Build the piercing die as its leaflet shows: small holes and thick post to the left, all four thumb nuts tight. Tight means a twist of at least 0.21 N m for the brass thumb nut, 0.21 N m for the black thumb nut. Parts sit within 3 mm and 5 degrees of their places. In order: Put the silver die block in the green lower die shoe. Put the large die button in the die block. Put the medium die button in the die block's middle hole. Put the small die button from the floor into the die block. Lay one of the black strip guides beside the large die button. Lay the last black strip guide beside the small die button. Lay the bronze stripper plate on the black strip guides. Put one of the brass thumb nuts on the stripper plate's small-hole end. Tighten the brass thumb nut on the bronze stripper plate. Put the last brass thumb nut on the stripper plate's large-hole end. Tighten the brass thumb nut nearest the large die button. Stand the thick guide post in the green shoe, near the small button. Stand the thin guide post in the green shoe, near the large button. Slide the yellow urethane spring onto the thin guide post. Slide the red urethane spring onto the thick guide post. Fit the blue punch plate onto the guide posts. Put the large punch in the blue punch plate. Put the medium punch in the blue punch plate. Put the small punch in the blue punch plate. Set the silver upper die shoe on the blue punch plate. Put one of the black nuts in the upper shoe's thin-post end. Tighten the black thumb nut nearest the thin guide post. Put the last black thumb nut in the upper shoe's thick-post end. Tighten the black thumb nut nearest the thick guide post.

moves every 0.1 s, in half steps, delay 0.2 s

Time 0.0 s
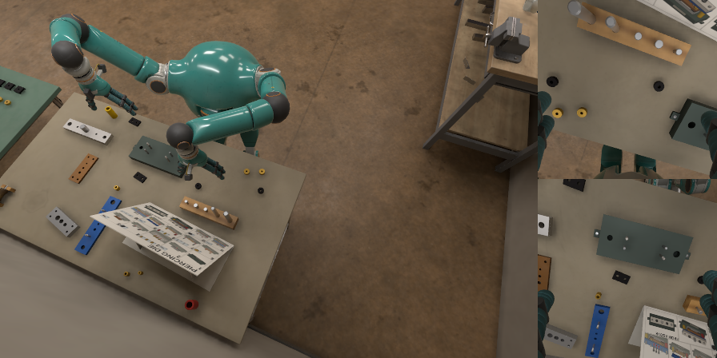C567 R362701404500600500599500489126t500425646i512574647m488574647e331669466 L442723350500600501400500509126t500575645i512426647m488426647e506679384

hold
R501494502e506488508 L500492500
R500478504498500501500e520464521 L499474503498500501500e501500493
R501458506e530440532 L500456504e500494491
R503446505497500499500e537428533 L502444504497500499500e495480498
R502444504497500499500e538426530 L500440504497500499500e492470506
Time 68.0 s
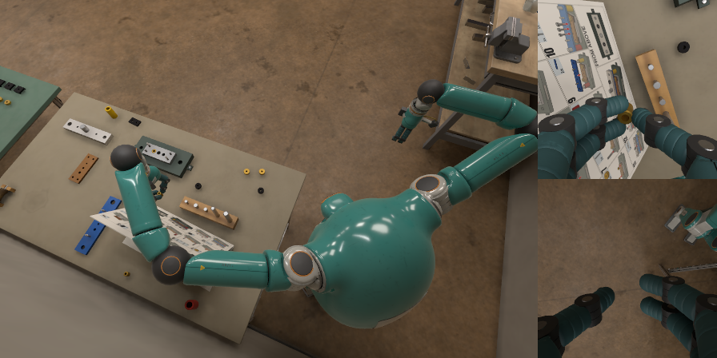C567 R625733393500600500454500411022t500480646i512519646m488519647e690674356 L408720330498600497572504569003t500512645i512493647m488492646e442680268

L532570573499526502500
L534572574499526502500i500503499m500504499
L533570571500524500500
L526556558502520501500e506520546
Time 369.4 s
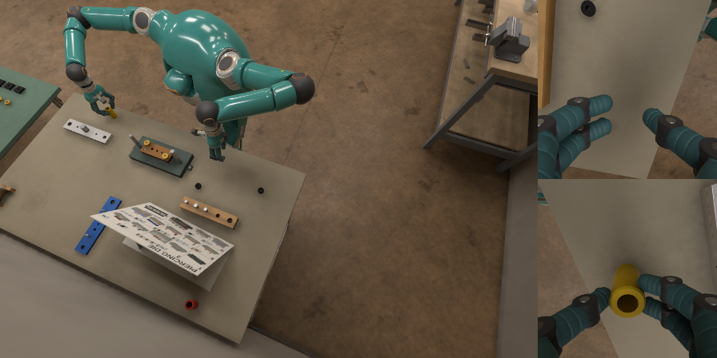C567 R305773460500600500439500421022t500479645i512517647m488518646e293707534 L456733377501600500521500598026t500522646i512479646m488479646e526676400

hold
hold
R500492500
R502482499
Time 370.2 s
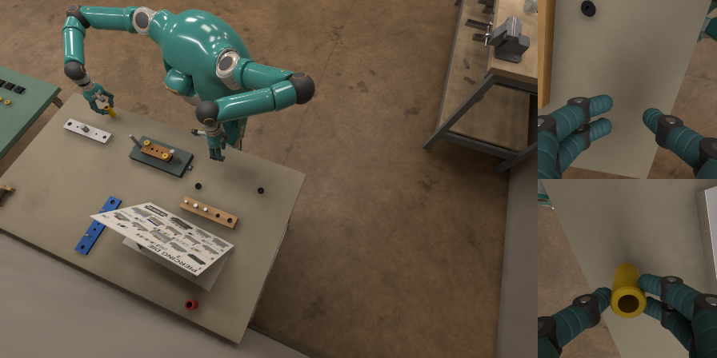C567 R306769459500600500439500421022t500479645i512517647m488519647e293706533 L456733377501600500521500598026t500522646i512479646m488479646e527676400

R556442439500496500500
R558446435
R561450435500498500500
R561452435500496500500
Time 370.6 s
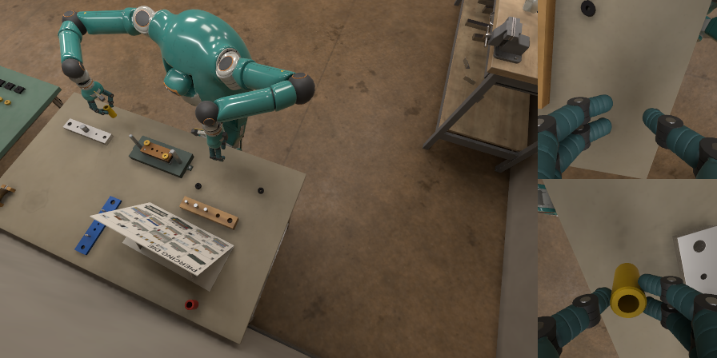C567 R316757449499600499441499419022t500479645i512517647m488519647e292706520 L456733377501600500521500598026t500522646i512479646m488479646e526676400

R562454432e517470411
R563456431497496500500e524456413
R563458431497496500500e530464414
R563462431500496500500e537464416
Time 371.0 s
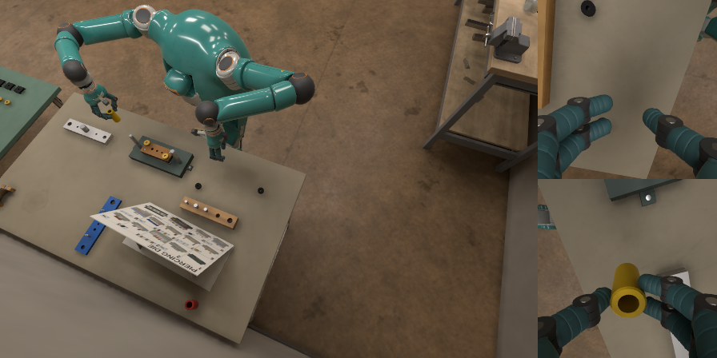C567 R329746434499600500443499418022t500479645i512517647m488519647e295703499 L456733377501600500521500598026t500522646i512479646m488479646e526676400

R565464430e543456419
R563470431497496500500e545466425
R553488444
R535502460
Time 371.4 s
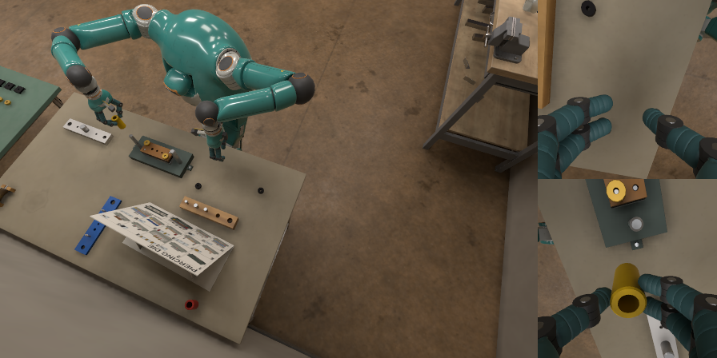C567 R343738419499600499445499417022t500479645i512517647m488519647e303693481 L456733377501600500521500598026t500522646i512479646m488479646e527676400

R519504478
hold
hold
hold
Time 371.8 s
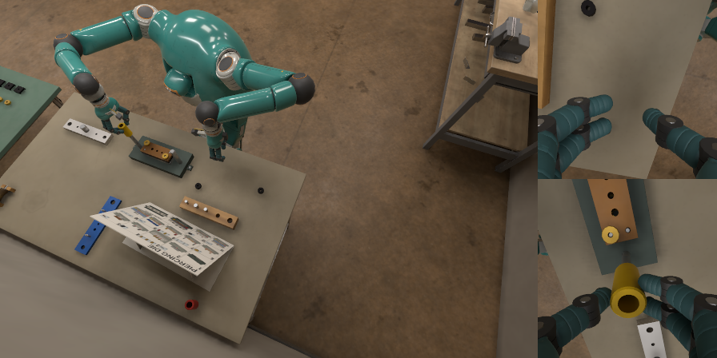C567 R352737410499600499446498416022t500479645i512517647m488519647e309692470 L456733377501600500521500598026t500522646i512479646m488479646e526676400

R498502501501498502500
R497504502501498504500
R498506501501500504500
R498510501
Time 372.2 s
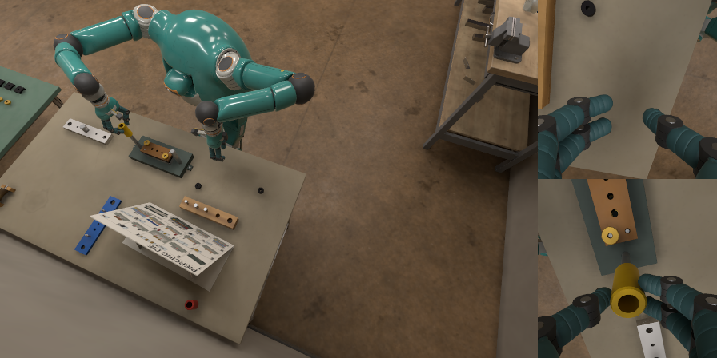C567 R352737410498600499446498416022t500479645i512517647m488519647e309692470 L456733377501600500521500598026t500522646i512479646m488479646e527676400

R500510500501500502500i500495499m500494498
R500510500
R500510500
R500512500
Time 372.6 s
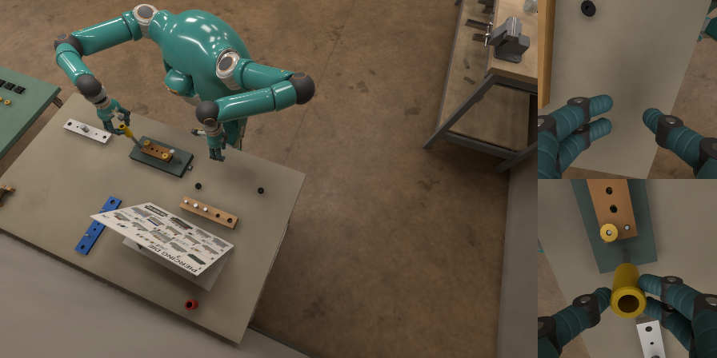C567 R351739410496600499447497415022t500479645i512517647m488519647e309693470 L456733377501600500521500598026t500522646i512479646m488479646e526676400

R500512500
R500510500
R500508500
hold
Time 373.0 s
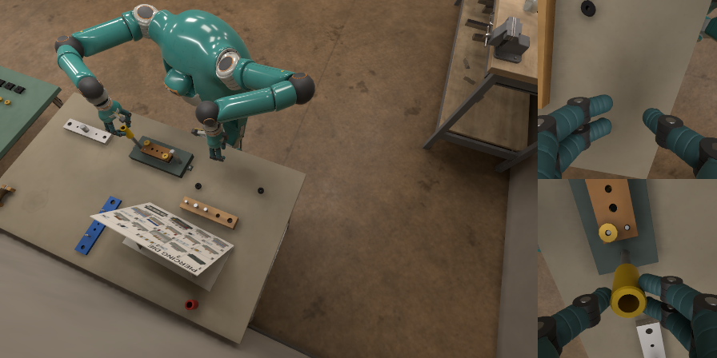C567 R351741410496600499447497415022t500479645i512518647m488518647e309694470 L456733377501600500521500598026t500522646i512479646m488479646e526676400

hold
hold
R502518499
R502538499500502500500
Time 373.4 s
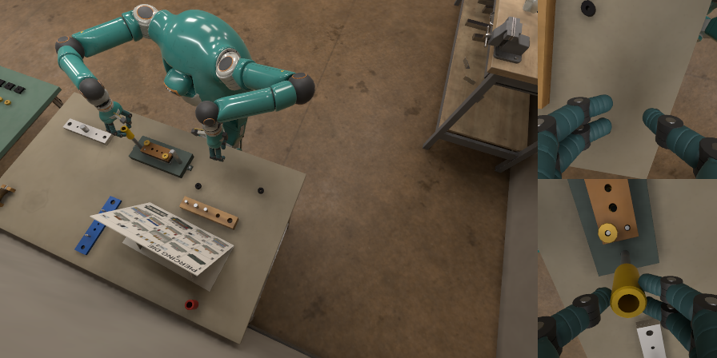C567 R351742410496600499447497415022t500479645i512518647m488518647e309695470 L456733377501600500521500598026t500522646i512479646m488479646e526676400

R501556502
R501564502
R500566500
R499558498
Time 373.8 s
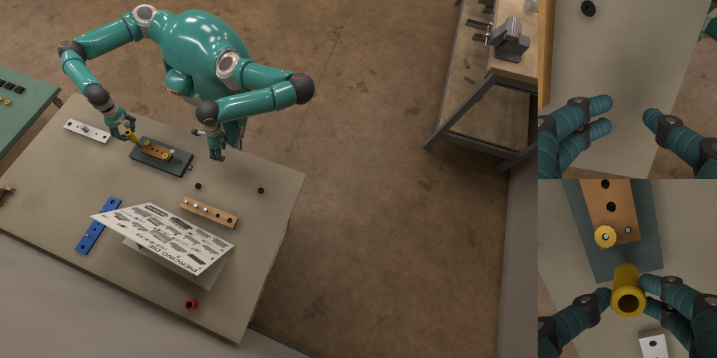C567 R352750410496600500446497416022t500479645i512518647m488518647e309699470 L456733377501600500521500598026t500522646i512479646m488479646e526676400

R500546500
R501532502
R500518500
R500508500
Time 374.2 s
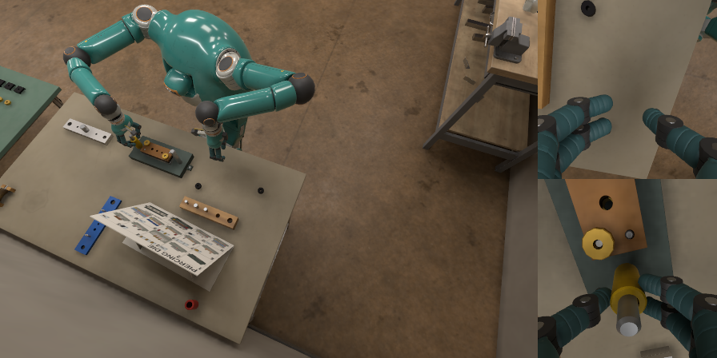C567 R352763410496600500446497416022t500479645i512518647m488518647e308706470 L456733377501600500521500598026t500522646i512479646m488479646e526676400

R500504500
hold
hold
hold
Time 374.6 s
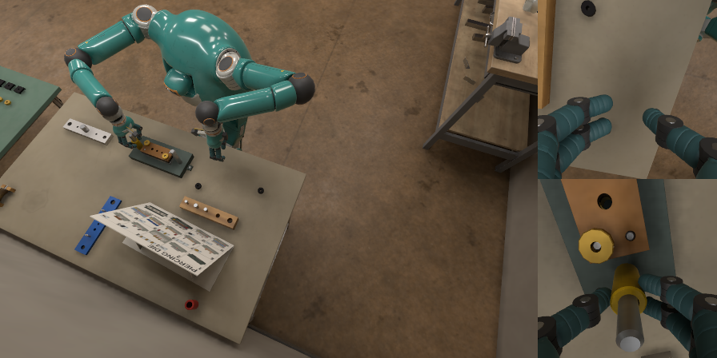C567 R352765410496600499446497416022t500479645i512518647m488518647e308708470 L456733377501600500521500598026t500522646i512479646m488479646e527676400

Rt500503499i500497499m500497499
Rt500501500i500499500m500499500
Rt500498500i500502500m500502500
Rt500497500i500503500m500503500
Rt500496500i500504500m500504500
Rt500494500i500508500m500507500
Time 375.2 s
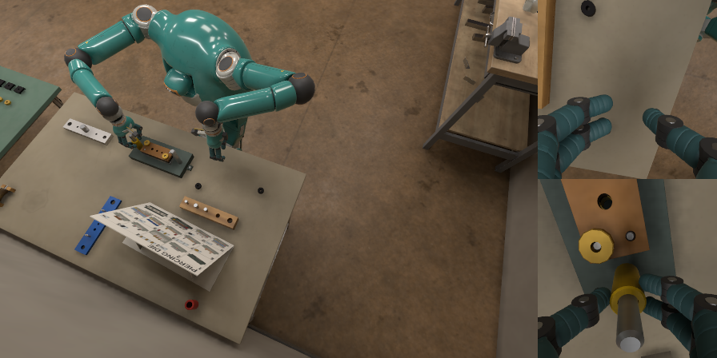C567 R352765410496600499446497416024t500478646i512518647m488519647e308708470 L456733377501600500521500598026t500522646i512479646m488479646e526676400

Rt500497500
Rt500498500
hold
hold
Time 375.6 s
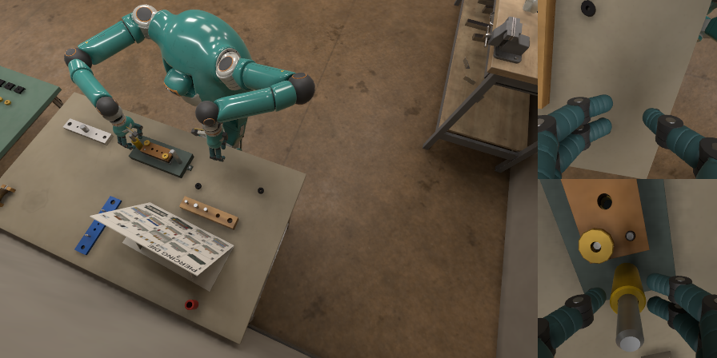C567 R352765410496600499446497416036t500472645i512526647m488526647e308708470 L456733377501600500521500598026t500522646i512479646m488479646e526676400

R500496500
R500488500
R500476500e500480500
R500464500
R500466500
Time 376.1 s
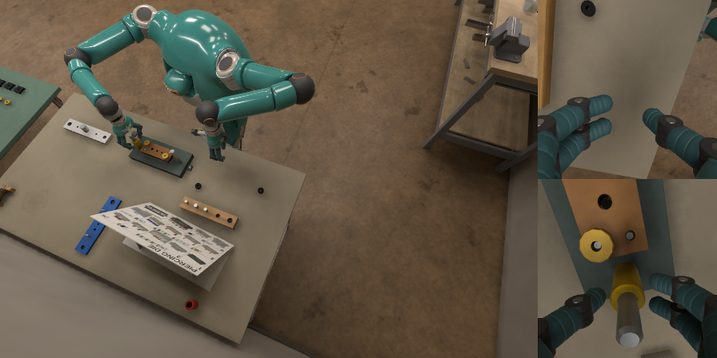C567 R352764410496600499446497416038t500472646i512527647m488527647e308707470 L456733377501600500521500598026t500522646i512479646m488479646e526676400

hold
hold
R500500500
hold
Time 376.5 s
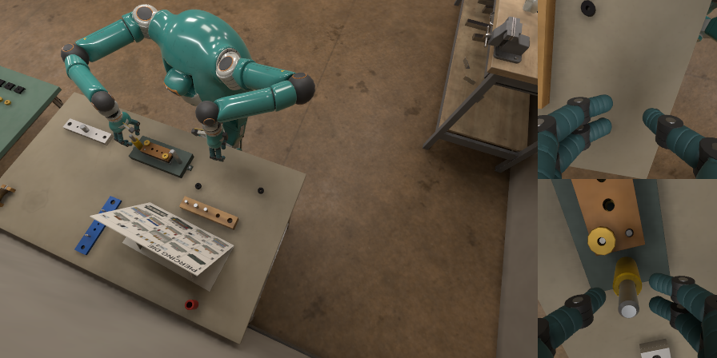C567 R352758410496600499446497416038t500472646i512527647m488527647e308703470 L456733377501600500521500598026t500522646i512479646m488479646e526676400

R492492503 L489494499t500509500i500491500m500492500
R480478510 L469486496500498500500t500511500i500489500m500489500
R460466523 L444474493500496500500
R438460538 L419464489500496500500
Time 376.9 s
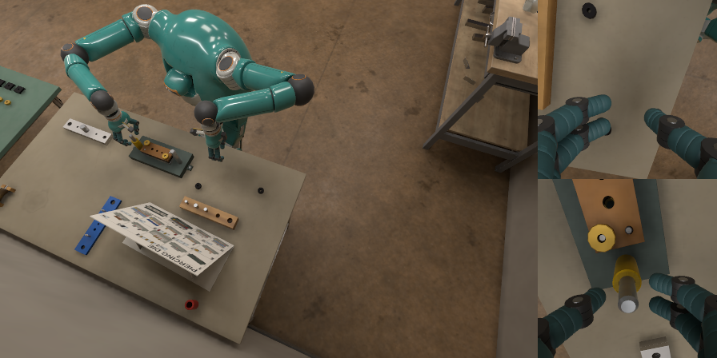C567 R351757411496600499446497416038t500472646i512527647m488527647e308703471 L454732376501600500521500598033t500526646i512476647m488476646e526677399

R425460550 L402458487500494500500m500498500e408518414
R423462557500500497500 L399456487500494500500e397510425
R426466562 L402458487500496500500e396502441
R430472569 L402464487500496500500
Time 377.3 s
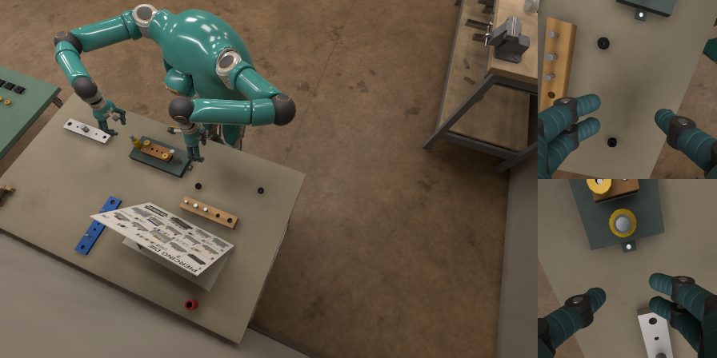C567 R337748419496600499446497416038t500472646i512527647m488527647e301698482 L436724374500600500517500599048t500533646i512468647m488468646e511681384

R434464571 L399458487498494501500
R440472576502500499500 L399462487500494500500e396474479
R447474581 L399466487500494500500e402456494
R453474587 L399468487498494501500e403460502
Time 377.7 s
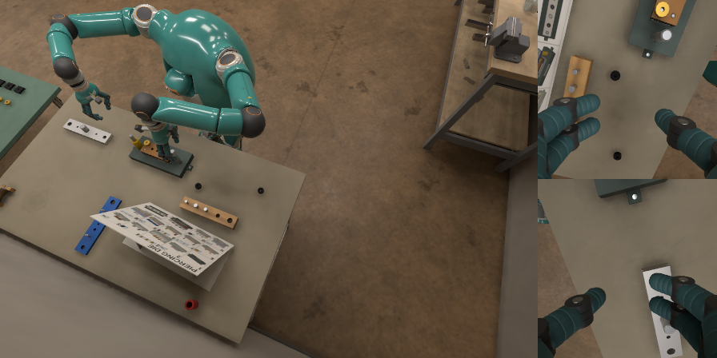C567 R322741435498600499446498416038t500472646i512527647m488527647e295694501 L414715371501600501513499599048t500533646i512468647m488468646e487681372

R461476590502500499500 L409480490e414470506
R467474591 L430496491498498501500e436478509
R473478596 L457506493498498501500
R482482597502500499500 L485506497498498501500
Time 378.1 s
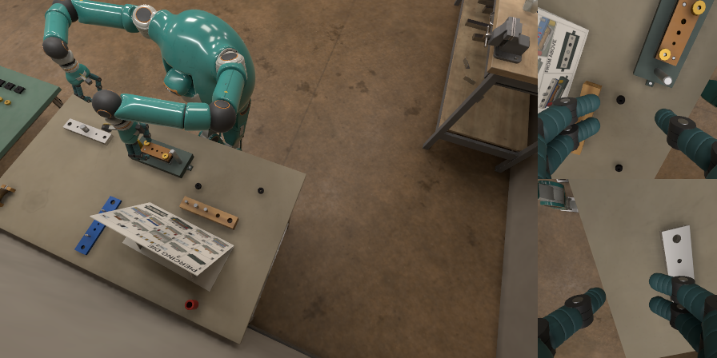C567 R313736451498600499446498416038t500472646i512527647m488527647e293690523 L395710368501600501510499600048t500533646i512468647m488468646e466673372

R490486599 L499502498
R496490599
R497498588
R500508568
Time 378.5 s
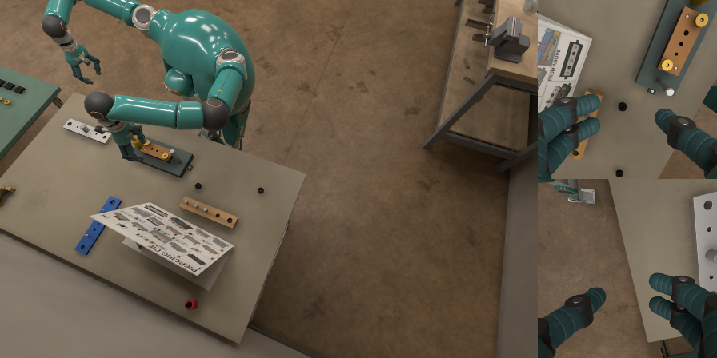C567 R308732473499600500446499416038t500472646i512527647m488527647e300683547 L390711367501600501508499600048t500533646i512468647m488468646e461672373

R502510542
R502506516502500499500
hold
hold
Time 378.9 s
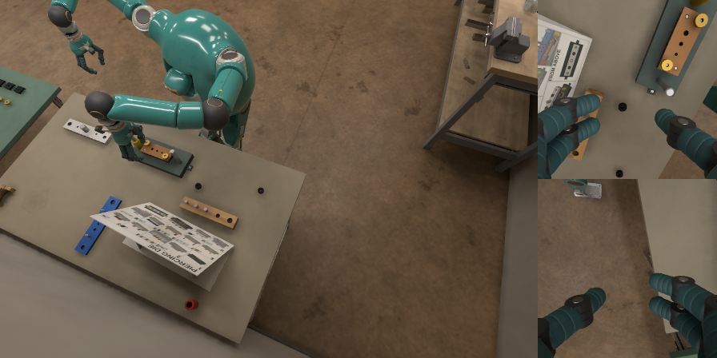C567 R308733488499600499446499416038t500472646i512527647m488527647e311676563 L390710368500600500509500600048t500533646i512468647m488468646e461672373

hold
hold
B499502499
B498504498
B496505497
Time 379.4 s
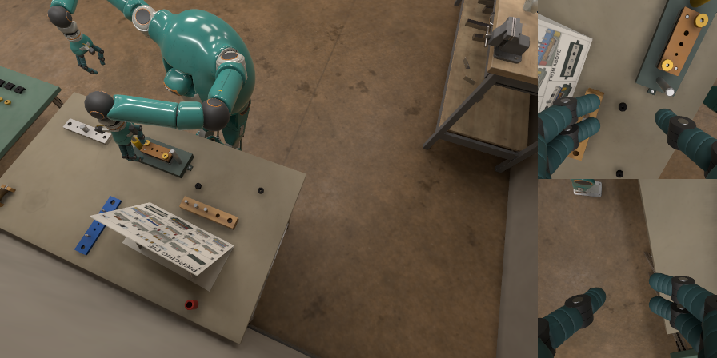C567 R308733488500600500446500416038t500472646i512527647m488527647e311676563 L390710367500600500509500600048t500533646i512468647m488468646e461672373

B495507496
B494509495
B493511494
B492513493
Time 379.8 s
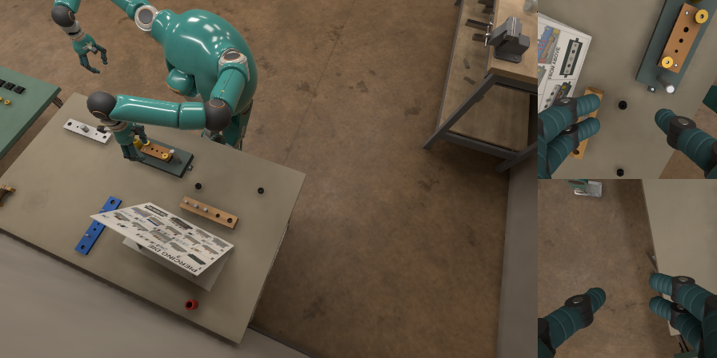C567 R312733490500600500445500417038t500472646i512527647m488527647e314676564 L391710368500600500510500600048t500533646i512468647m488468646e463672372

B491514491
B489516490
B488518490
B487519489
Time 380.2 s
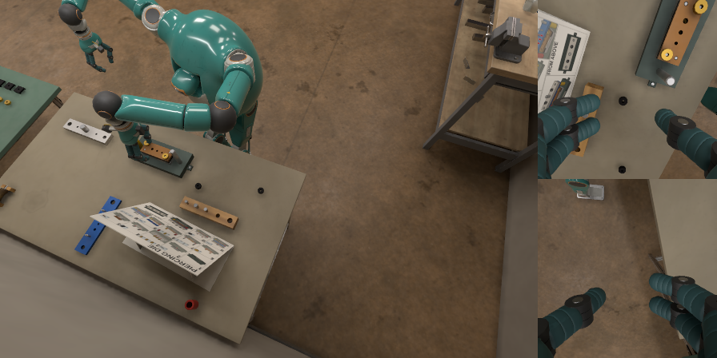C567 R318733492500600500443500418038t500472646i512527647m488527647e322676566 L395710368500600500512500599048t500533646i512468647m488468646e466672371

B486521488
B486522487
B485524486
B483525485
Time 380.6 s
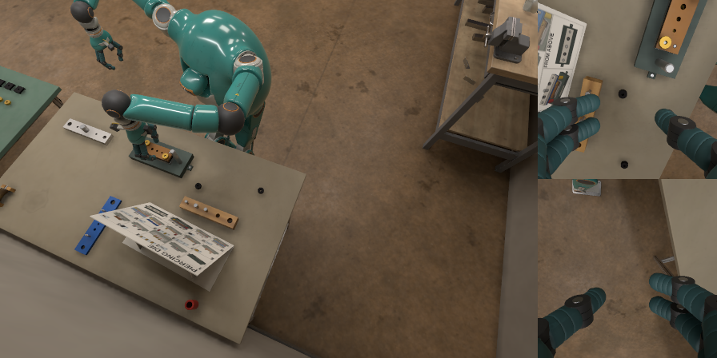C567 R329733495500600500440500420038t500472646i512527647m488527647e335676569 L402710368501600500515500599048t500533646i512468647m488468646e472672369

R500500500 B482527485
B482528484
L500500500 B481530483
B480531482
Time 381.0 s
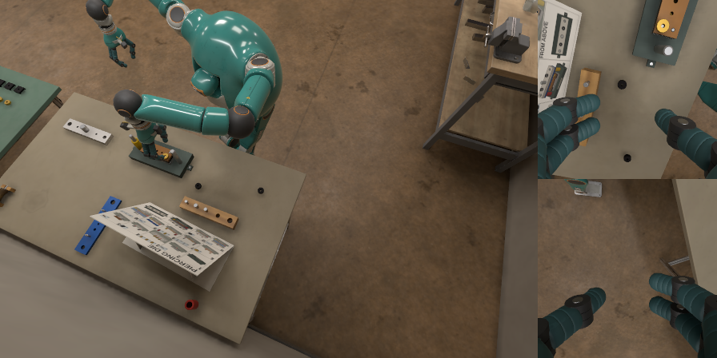C567 R343733498500600500436500423038t500472646i512527647m488527647e352676572 L410710368501600500520500598048t500533646i512468647m488468646e480672366

B479532481
B478533481
B478535480
B478536480
